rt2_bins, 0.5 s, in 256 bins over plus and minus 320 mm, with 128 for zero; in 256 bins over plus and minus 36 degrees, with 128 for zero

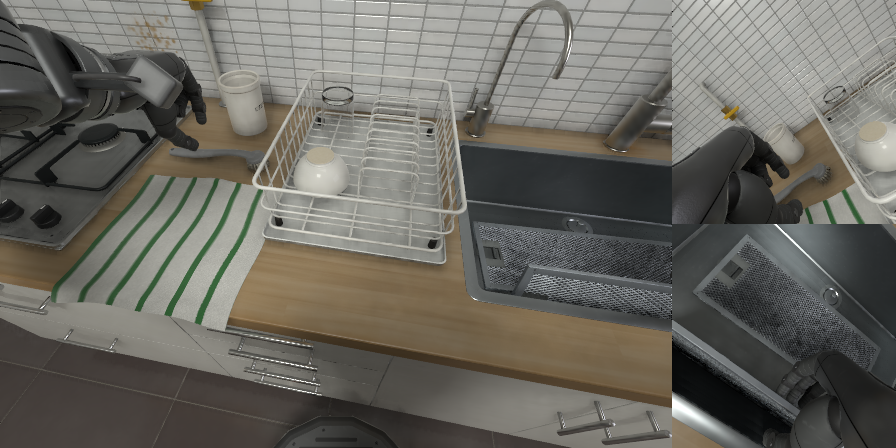R 330 -560 201, -57 10 -82, 81 -13 -57, 37, tips 15 21 124, 21 72 125, 4 72 125, -13 73 122, -27 75 110. L 467 188 391, 35 -5 -94, -93 13 -35, 14, tips 15 -26 124, 15 -67 125, 7 -43 74, -10 -40 66, -22 -40 59. Base. Head 0 45. Camera 112 -1 612, 65 0 -76, 0 -100 0

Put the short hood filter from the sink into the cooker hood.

0 127 128 125 124 108 128 189 128 130 128 128 126 128 128 126 128 128 125 128 128 125 128 128 128 128 128 128 128 217 128 128 128 128 128 128 128 128 128 128 128 128 128 128 128 128 128 128 128 128
